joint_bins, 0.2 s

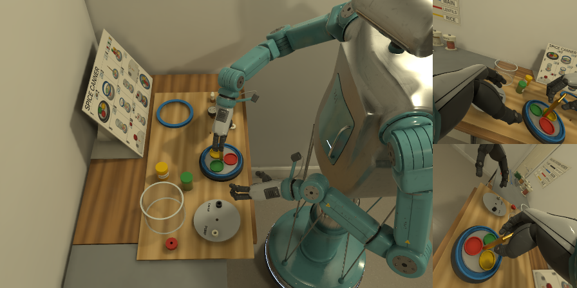R joints 43 34 -56 101 61 -59 -19, 444 -79 123, 5 3 -100, 38 92 4, 26, tips 15 26 125, 23 68 125, 6 68 125. L joints -12 27 -31 131 -16 -47 100, 376 93 152, 41 -71 -57, -86 -50 0, 80, tips 15 0 125, 21 -94 126, 4 -94 125. Torso joints 437. Base. Camera 478 749 1180, -1 -62 -79, -100 3 -1

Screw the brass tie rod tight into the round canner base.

150 113 121 82 193 97 20 70 128 128 128 128 128 128 128 128 128 128 128 128 128 128 128 128 212 128 128 128 128 128 128 128 128 128 128 128 128 128
